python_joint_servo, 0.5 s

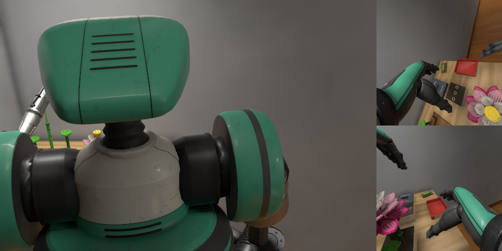R joints 16 13 -48 123 -43 -87 102, 479 -35 158, 66 25 -71, 59 -76 28, 96, tips 15 -12 123, 21 106 124, 4 106 125, -13 107 122, -28 104 102. L joints 72 13 -34 66 60 -86 -25, 628 56 262, 0 -1 -100, -54 84 -1, 96, tips 15 12 123, 21 -106 124, 4 -106 125, -13 -107 122, -28 -104 102. Torso joints 268. Base. Camera -537 -9 800, 88 -14 -46, -16 -99 -2
right.servo_j([0.278, 0.224, -0.845, 2.139, -0.746, -1.524, 1.784])
right.gripper.move(0.096)
right.move_thumb(0.015, -0.012, 0.123)
right.move_index(0.021, 0.106, 0.124)
right.move_middle(0.004, 0.106, 0.125)
right.move_ring(-0.013, 0.107, 0.122)
right.move_little(-0.028, 0.104, 0.102)
left.servo_j([1.261, 0.230, -0.601, 1.152, 1.054, -1.495, -0.444])
left.gripper.move(0.096)
left.move_thumb(0.015, 0.012, 0.123)
left.move_index(0.021, -0.106, 0.124)
left.move_middle(0.004, -0.106, 0.125)
left.move_ring(-0.013, -0.107, 0.122)
left.move_little(-0.028, -0.104, 0.102)
torso.move(0.268)
base.move(0.000, 0.000, 0.000)

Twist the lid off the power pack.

right.servo_j([0.277, 0.227, -0.842, 2.140, -0.742, -1.522, 1.785])
left.servo_j([1.265, 0.224, -0.604, 1.144, 1.051, -1.494, -0.444])
base.move(0.030, -0.119, 0.143)
